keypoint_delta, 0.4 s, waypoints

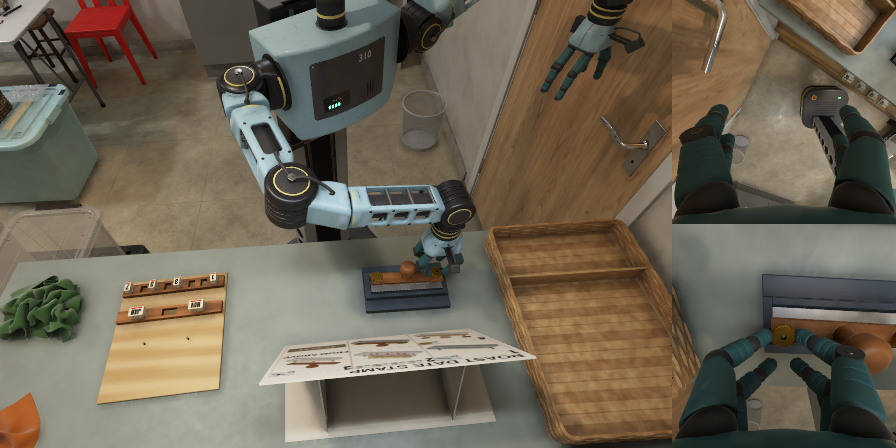R 196 785 470, 0 100 0, -99 0 -11, 22, tips 19 -19 131, 19 19 131, -19 15 131, -19 -16 131. L 507 516 778, 0 100 0, -84 0 -55, 112, tips 19 66 131, 19 -66 131, -19 -66 131, -19 66 131. Base. Camera 863, -4 80 60, 100 5 0

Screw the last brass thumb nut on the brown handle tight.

R516500493474500476526500524t500509497i500486495m500490496r500510496 L500500500500500500500500500 B500500500
